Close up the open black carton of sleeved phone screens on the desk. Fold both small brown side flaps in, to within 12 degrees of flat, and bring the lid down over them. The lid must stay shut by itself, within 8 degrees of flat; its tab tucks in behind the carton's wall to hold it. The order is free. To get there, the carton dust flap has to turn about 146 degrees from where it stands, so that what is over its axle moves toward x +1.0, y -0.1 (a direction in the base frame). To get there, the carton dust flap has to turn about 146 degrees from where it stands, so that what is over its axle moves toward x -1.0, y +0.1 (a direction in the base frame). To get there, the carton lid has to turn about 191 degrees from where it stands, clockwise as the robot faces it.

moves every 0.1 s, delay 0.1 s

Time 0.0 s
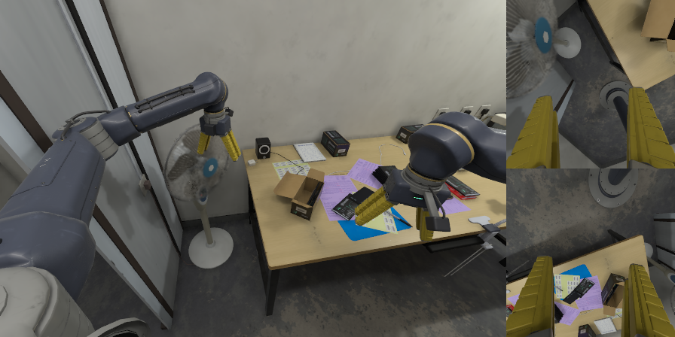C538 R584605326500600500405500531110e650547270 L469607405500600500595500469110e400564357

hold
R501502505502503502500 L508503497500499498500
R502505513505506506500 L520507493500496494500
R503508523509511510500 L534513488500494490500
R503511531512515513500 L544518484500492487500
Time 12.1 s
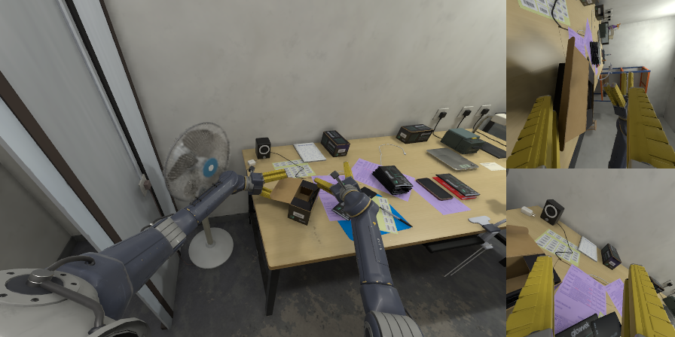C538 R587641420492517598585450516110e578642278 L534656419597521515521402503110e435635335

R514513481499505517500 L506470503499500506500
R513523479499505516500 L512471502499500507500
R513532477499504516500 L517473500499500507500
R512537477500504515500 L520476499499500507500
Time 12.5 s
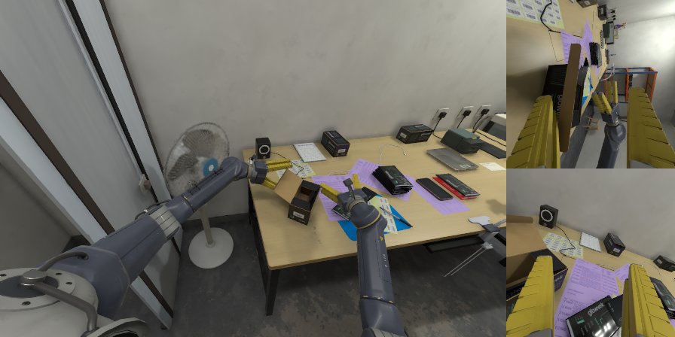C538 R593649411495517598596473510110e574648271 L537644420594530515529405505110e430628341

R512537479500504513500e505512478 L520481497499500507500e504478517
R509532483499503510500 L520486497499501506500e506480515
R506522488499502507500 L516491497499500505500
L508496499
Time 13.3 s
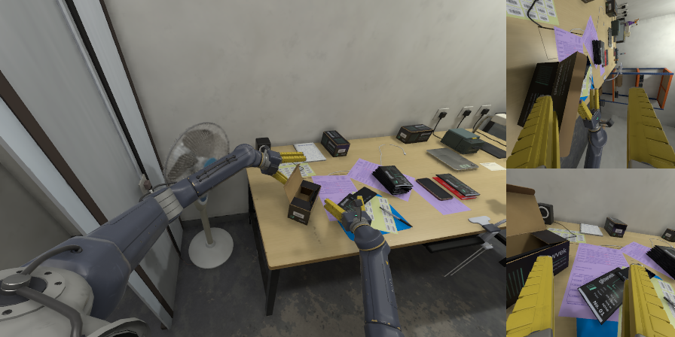C538 R598665402497518598600493505110e575654261 L547636419590540515540408507110e432617350

L514496497499496504500
L522495495499497506500
L527497495499499507500
L530501494499500507500
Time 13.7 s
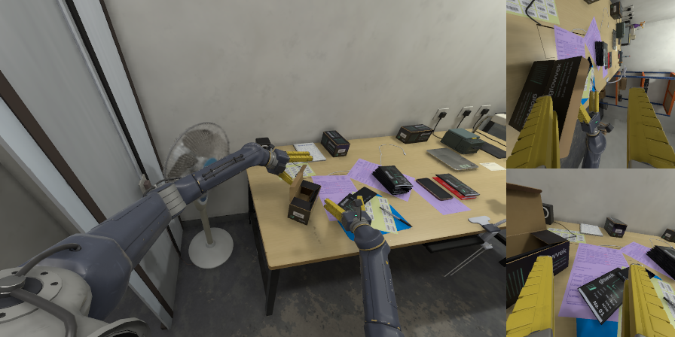C538 R598664402497518598600492505110e575654261 L554634417587546518546411509110e435614352

L529505495499500507500
L528509495498500508500
R499500501 L526512496498500507500
R495500507500497500500 L522514496499500505500
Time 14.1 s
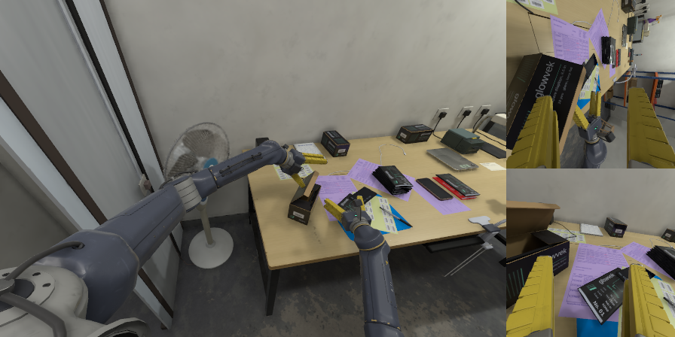C538 R598664402497518598600492505110e575654261 L566637415581556516555417511110e447609355

R489500513500496500500 L517514497
R487501513500497500500 L513512496
R485500510 L507509496
R488500507 L503505498
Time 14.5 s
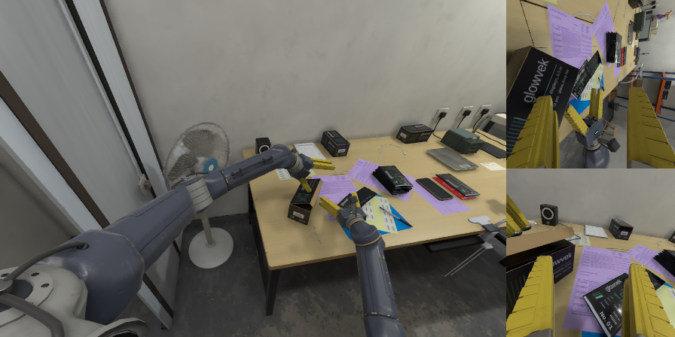C538 R593665406493517598599492509110e577652264 L573643414580558516557419512110e455610355

R491500505
R494500503 L500500500
R495500503
R496500502 L500500500500500501500
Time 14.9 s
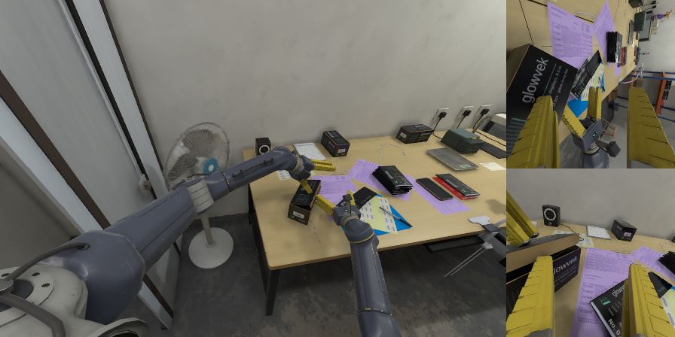C538 R590664408493517598599492509110e574651266 L574643413580558516557419512110e456611355

hold
R504500498
R511500494
R518499490 L502503499
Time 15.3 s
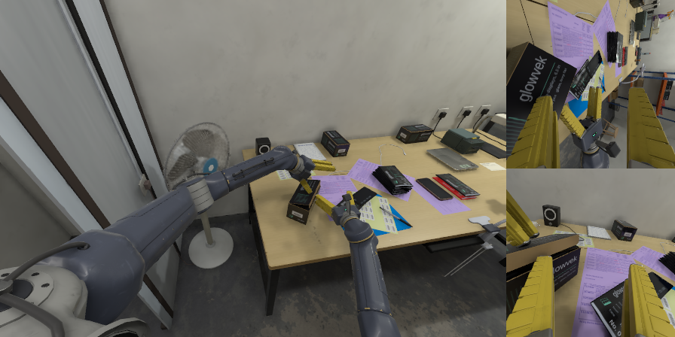C538 R590664408493517598599492509110e574651267 L574643413579559516558419512110e456610355

R521499488 L503506498
R514499492 L503508498
L502507499
R500500500 L502506499
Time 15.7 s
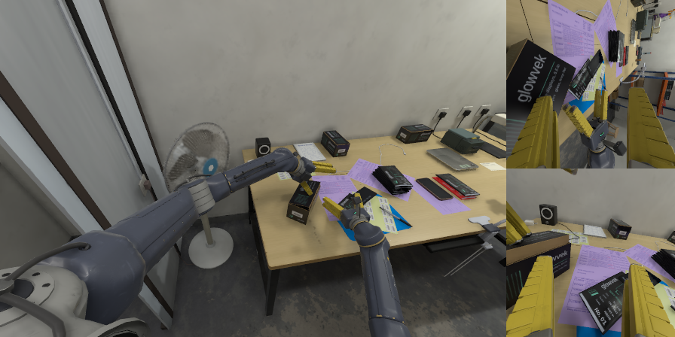C538 R597664405493517598599492509110e579652263 L575646413579559516558419512110e457611354

L502504499
L501503499
hold
hold
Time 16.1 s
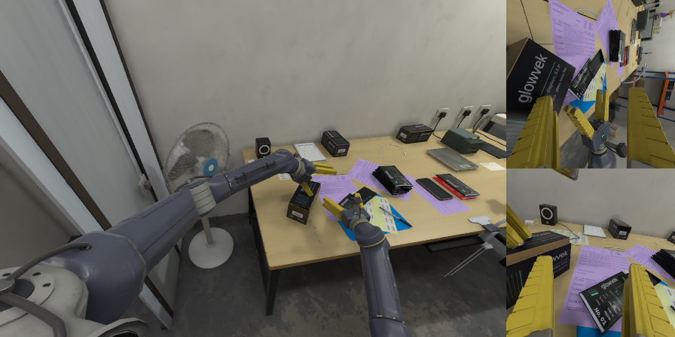C538 R597664404493517598599492509110e579652263 L575647413579559516558419512110e458612354

hold
R500500499 L500502500
R504498494 L500504500500501499500
R508496487 L500507500
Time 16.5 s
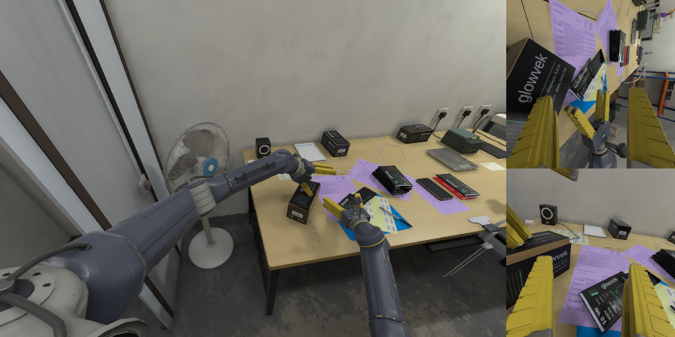C538 R597664404493517598599492509110e579652263 L575647413579559516558419511110e458612354

R510493480500501500500 L500508500
R510490476 L500506501
R507485474 L499504501
R505482474
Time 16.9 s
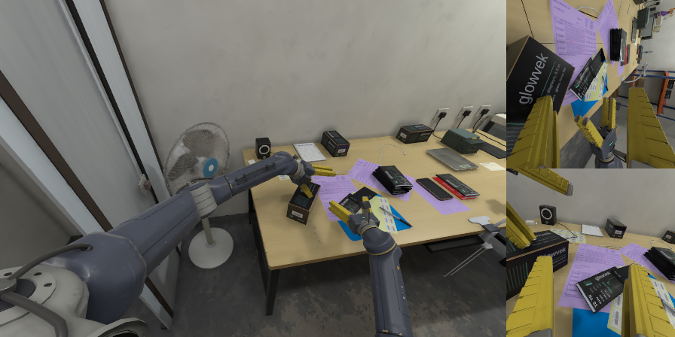C538 R601660395494518598599492508110e580656256 L575650413580559515558419511110e459613353

R501480476e492509482 L499496501
R500480477e492508484 L499488501
R498481479e495507485 L497477500
R499483482e498505486 L493472499
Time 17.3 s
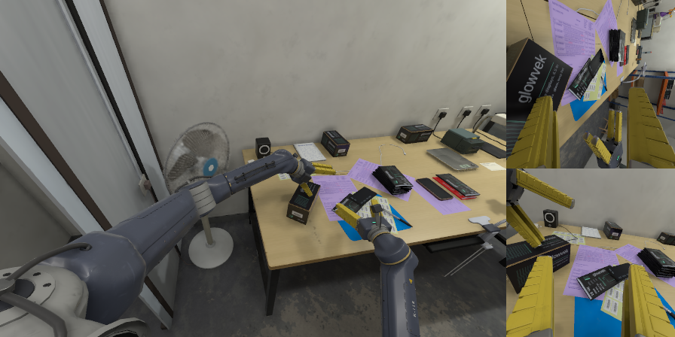C538 R602652384494518598599492508110e578660247 L575646413579559515558419511110e458612354

R499487486e499504490 L484470497500501500500
R499490490e500503492 L474470495
R499495495e500501495 L467474493
Re500501498 L464479493
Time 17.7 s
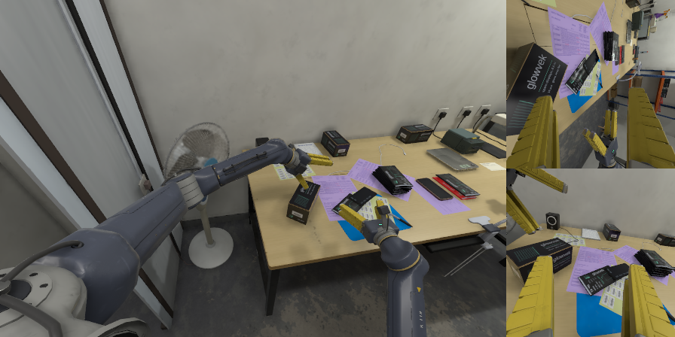C538 R601647379494518598599492508110e577661243 L566633411580559515558419511110e448607357

R500500500 L465484493
L469487493
R500500500500501500500 L476491494
L483493496
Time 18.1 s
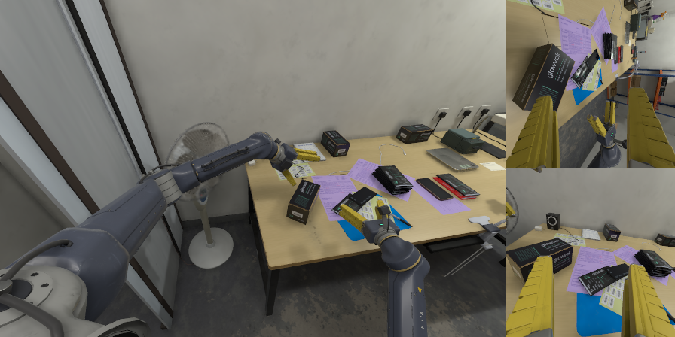C538 R601647378494518598599492508110e577661243 L552627408580559515558419511110e433604357

L491496498
hold
hold
hold
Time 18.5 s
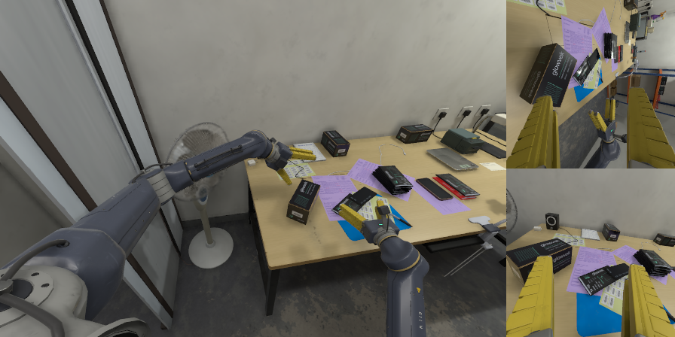C538 R601647378494518598599492507110e577661243 L549625407580559515558419511110e428603356

hold
hold
hold
hold
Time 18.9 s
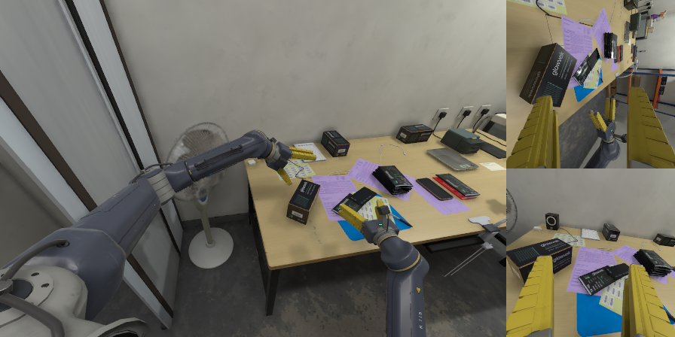C538 R601647378494518598599492507110e577661243 L549625407580559514558419511110e428603356

hold
hold
hold
hold
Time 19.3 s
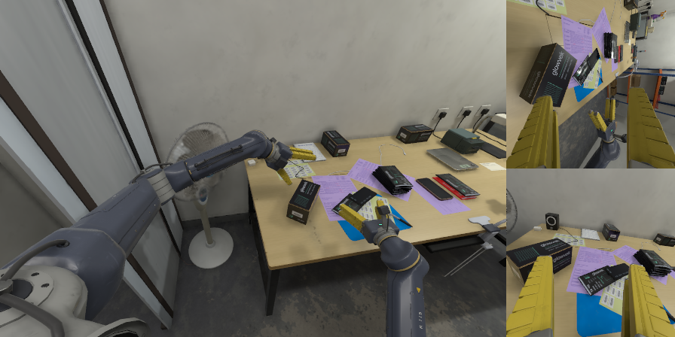C538 R601647378494518598599492507110e577661243 L549625407580559514558419511110e428603356

done
